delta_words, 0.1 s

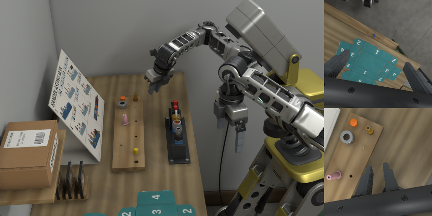R -66 1128 1866, -28 92 26, 76 4 65, 21. L 163 889 1214, 0 100 0, 32 0 -95, 110. Camera 1244, -2 55 84, 100 3 0

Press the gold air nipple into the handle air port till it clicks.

R left 41 down 20 away 38 tipaway 9 ccw 3 tipleft 8 L right 0
